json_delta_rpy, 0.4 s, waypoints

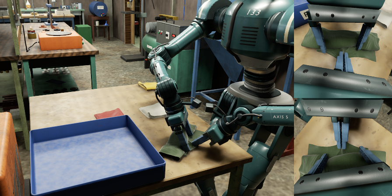R 371 77 21, -31 27 -91, 66 76 0, 100. L 349 100 19, 37 -61 -70, -86 -51 -1, 3. Base. Camera 891 757 518, -43 -83 -37, -89 45 2

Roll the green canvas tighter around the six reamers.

{"right": {"position": {"x": 1.0, "y": -0.4, "z": -0.8}, "rotation": {"roll": -0.1, "pitch": -0.2, "yaw": 0.0}}, "left": {"position": {"x": -4.7, "y": 4.6, "z": -0.4}, "rotation": {"roll": 0.3, "pitch": 0.3, "yaw": 0.1}, "grip": 0.04}}
